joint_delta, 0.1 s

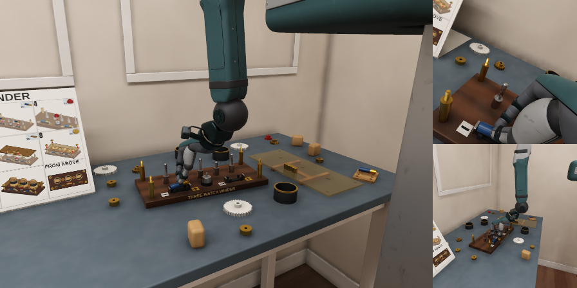R joints -34 82 105 -49 28, 442 289 54, -3 32 -95, 98 20 3, 0, tips 16 42 123, 17 54 125, 7 44 70. Torso joints 943. Base. Camera -297 356 385, 93 -20 -31, -21 -98 1

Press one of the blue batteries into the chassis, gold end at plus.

R500501499500500500t499503500i499500500m499499502
